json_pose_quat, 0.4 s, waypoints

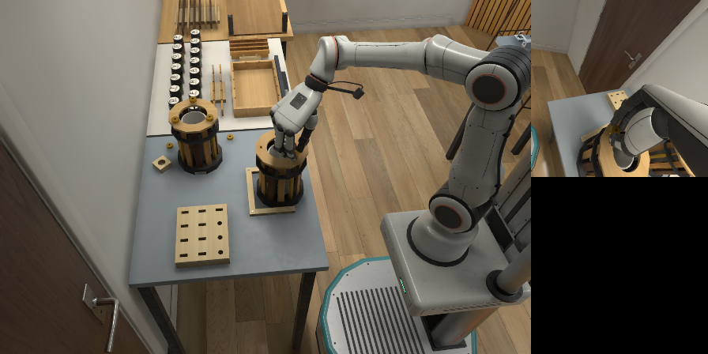R 437 -259 1077, 1 1 -100, 83 56 1, 14, tips 22 46 177, 34 82 178, 9 81 178, -15 61 79, -31 59 72. Base. Camera 618 544 1950, -8 -63 -77, -99 12 0
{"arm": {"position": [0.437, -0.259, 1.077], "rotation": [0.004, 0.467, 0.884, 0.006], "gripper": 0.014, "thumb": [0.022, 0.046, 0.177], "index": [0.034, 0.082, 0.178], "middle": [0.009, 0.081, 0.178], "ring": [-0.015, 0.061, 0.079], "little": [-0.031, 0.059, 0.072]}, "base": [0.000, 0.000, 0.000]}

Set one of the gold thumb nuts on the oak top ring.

{"arm": {"position": [0.438, -0.259, 1.075], "gripper": 0.000, "thumb": [0.023, 0.059, 0.173], "index": [0.032, 0.072, 0.175], "middle": [0.009, 0.076, 0.176], "ring": [-0.015, 0.062, 0.079]}}
